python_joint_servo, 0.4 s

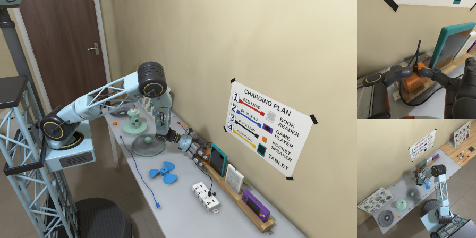R joints 30 58 31 122 -155 74 -118, 792 -147 105, 81 -45 -37, -48 -88 2, 14, tips 0 -20 157, 30 119 162, 0 17 159, -30 116 164. Torso joints 499. Base. Camera 206 -1011 940, 36 78 -52, 91 -41 2
arm.servo_j([0.518, 1.014, 0.536, 2.137, -2.706, 1.294, -2.058])
arm.gripper.move(0.014)
arm.move_thumb(0.000, -0.020, 0.157)
arm.move_index(0.030, 0.119, 0.162)
arm.move_middle(0.000, 0.017, 0.159)
arm.move_ring(-0.030, 0.116, 0.164)
torso.move(0.499)
base.move(0.000, 0.000, 0.000)

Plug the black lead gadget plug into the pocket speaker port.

arm.servo_j([0.510, 1.009, 0.533, 2.171, -2.703, 1.322, -2.041])
arm.gripper.move(0.025)
arm.move_thumb(0.000, -0.027, 0.158)
arm.move_index(0.030, 0.126, 0.156)
arm.move_middle(0.000, 0.021, 0.160)
arm.move_ring(-0.030, 0.124, 0.157)
